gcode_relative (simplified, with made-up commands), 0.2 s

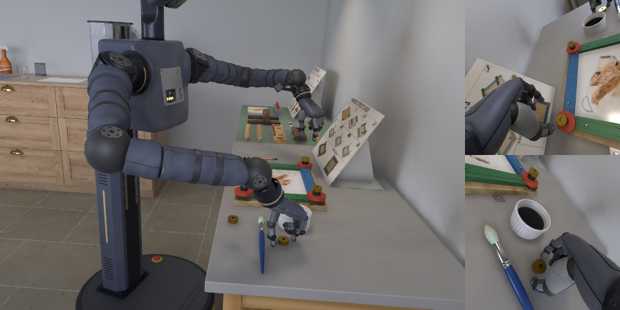R 570 -222 15, 0 0 -100, 66 75 0, 28, tips 15 17 124, 15 76 126, 7 43 74, -10 40 66, -21 39 60. L 514 302 154, 1 0 -100, -82 58 -1, 28, tips 15 -17 125, 15 -77 126, 6 -43 74, -10 -40 66, -21 -39 60. Base. Camera 741 -1054 501, -34 89 -31, 93 37 4

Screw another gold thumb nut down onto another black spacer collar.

T1 G91 G1 X0.0 Y0.0 Z0.0 A0.0 B0.0 C0.0 S21.5
T1 M100 (thumb) 0.1 4.4 0.0
T1 M100 (index) 0.4 -5.8 -0.2
T2 G91 G1 X0.0 Y0.0 Z0.0 A0.0 B0.0 C0.0 S28.2
